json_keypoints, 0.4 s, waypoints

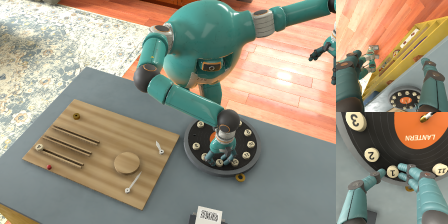R 597 -133 43, -1 2 -100, -7 100 2, 27, tips 0 -23 145, 12 21 146, -12 21 146. L 370 382 186, 0 0 -100, 100 -2 0, 126, tips 0 75 145, 12 -74 147, -12 -74 146. Base. Camera 1119 -456 986, -64 16 -75, 24 97 0
{"right": {"points": [598.1, -134.4, 163.0, 599.0, -155.9, 42.6, 595.9, -109.3, 43.4], "thumb": [0.0, -22.7, 145.2], "index": [11.5, 20.8, 146.4], "middle": [-11.5, 21.4, 146.2]}, "left": {"points": [370.1, 381.1, 305.5, 443.3, 380.5, 185.6, 297.2, 382.8, 185.5], "thumb": [0.0, 75.2, 145.3], "index": [11.5, -74.1, 146.6], "middle": [-11.5, -73.7, 146.4]}, "base": [0.0, 0.0, 0.000]}

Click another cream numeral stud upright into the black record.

{"right": {"points": [599.7, -139.5, 178.3, 602.0, -171.6, 60.2, 598.7, -122.8, 57.0], "thumb": [0.0, -23.9, 145.7], "index": [11.5, 21.8, 146.4], "middle": [-11.5, 22.4, 146.2]}, "left": {"points": [370.3, 381.1, 305.5, 443.4, 380.5, 185.6, 297.3, 382.8, 185.5], "index": [11.5, -73.3, 146.2], "middle": [-11.5, -73.7, 146.3]}, "base": [0.0, -0.1, 0.000]}
